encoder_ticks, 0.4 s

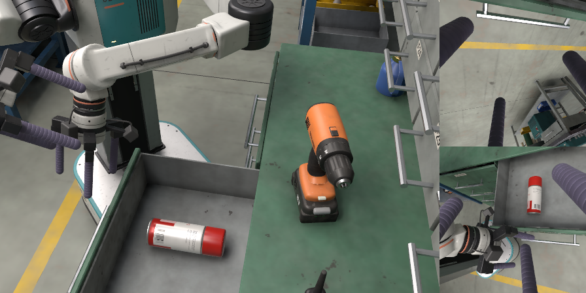R joints 152 73 47 95 -8 -87 136, 582 -332 418, 26 73 -63, 96 -15 23, 116. L joints 93 -7 94 87 53 90 140, 483 -309 176, 19 -31 -93, 91 -29 29, 116. Torso joints 601. Camera 1169 -429 919, -58 40 -71, 56 83 0
3777,2884,2582,3131,1955,1054,3596,116,3108,1965,3114,3040,2652,3077,3637,116,601

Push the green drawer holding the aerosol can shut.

3777,2883,2582,3131,1954,1055,3596,116,3069,1950,3079,3048,2578,3043,3743,116,601
